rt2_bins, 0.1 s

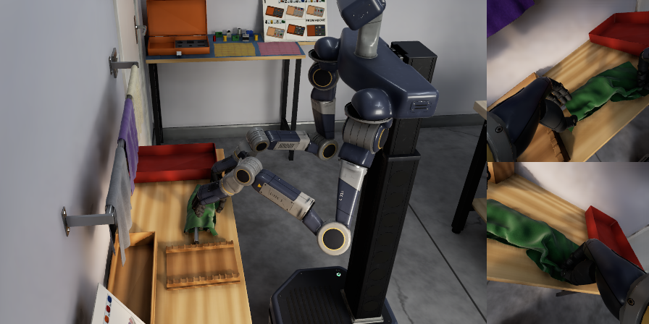R 455 -103 17, 9 12 -99, 96 -26 5, 0, tips 15 39 125, 21 51 126, 4 50 124, -13 47 121, -27 49 110. L 502 89 87, 0 -21 -98, -97 24 -5, 35, tips 15 -22 124, 21 -71 125, 4 -72 126, -12 -73 122, -28 -75 109. Base. Camera 557 1322 1057, -11 -83 -54, -99 12 1

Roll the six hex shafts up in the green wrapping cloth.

0 130 129 133 130 128 131 255 128 128 128 128 128 128 128 128 128 128 128 128 128 128 128 128 128 128 128 128 128 163 128 128 128 128 128 128 128 128 128 128 128 128 128 128 128 128 128 128
